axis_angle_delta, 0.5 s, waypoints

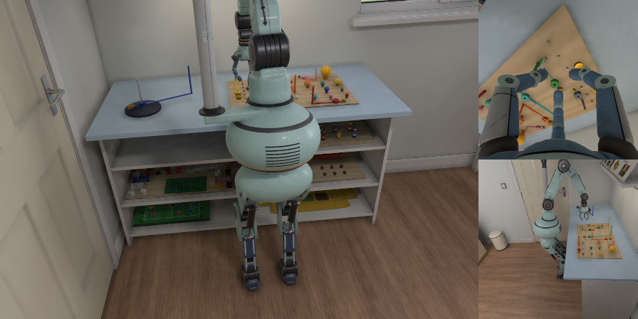R 351 27 911, 0 1 -100, 94 33 0, 40, tips 0 -27 146, 24 14 146, -24 14 146. Base. Camera -1275 254 1536, 84 -9 -54, -14 -99 -5

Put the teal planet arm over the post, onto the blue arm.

position: -1.3 -19.1 -5.8; rotation: -0.13 0.03 -0.99 4.5; thumb: 0.0 0.1 0.0; index: 0.0 0.0 0.0; middle: 0.0 0.0 0.0
